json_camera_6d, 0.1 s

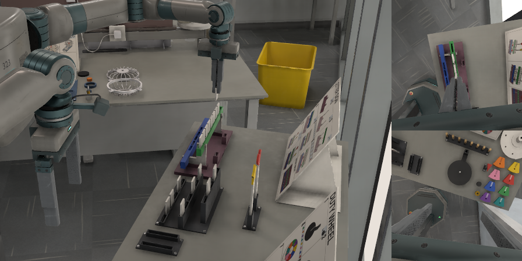R -255 129 1016, -2 89 46, -9 46 -88, 128. L 72 -142 1787, -2 89 46, 97 14 -22, 4. Base. Camera 921, 2 -89 -46
{"right": {"position": [-0.255, 0.129, 1.016], "rotation": [0.996, 0.059, -0.072, -0.091, 0.458, -0.884], "gripper": 0.128}, "left": {"position": [0.072, -0.142, 1.787], "rotation": [0.257, -0.437, 0.862, 0.966, 0.138, -0.218], "gripper": 0.004}, "base": [0.000, 0.000, 0.000]}

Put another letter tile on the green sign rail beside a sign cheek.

{"right": {"position": [-0.255, 0.130, 1.016], "rotation": [0.996, 0.059, -0.071, -0.091, 0.457, -0.885], "gripper": 0.128}, "left": {"position": [0.085, -0.170, 1.847], "rotation": [0.256, -0.444, 0.859, 0.967, 0.135, -0.218], "gripper": 0.000}, "base": [0.000, 0.000, 0.000]}
